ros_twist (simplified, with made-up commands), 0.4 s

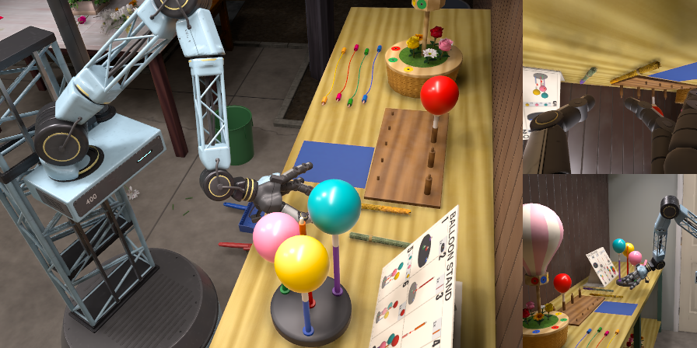R 670 281 899, 67 57 -47, -64 77 1, 51, tips 0 -38 176, 30 125 157, 0 36 178, -30 125 157. Base. Camera 1225 -536 1890, -50 56 -66, 81 58 -12

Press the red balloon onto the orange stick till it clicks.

twist: {linear: {x: 0.036, y: 0.236, z: -0.008}, angular: {x: 0.03, y: -0.06, z: 0.14}}
gripper: {position: 0.051}
thumb: {thumb_x: 0.000, thumb_y: 0.000, thumb_z: 0.000}
index: {index_x: 0.000, index_y: 0.000, index_z: 0.000}
middle: {middle_x: 0.000, middle_y: 0.000, middle_z: 0.000}
ring: {ring_x: 0.000, ring_y: 0.000, ring_z: 0.000}
cmd_vel: {linear: {x: 0.000, y: 0.000}, angular: {z: 0.000}}
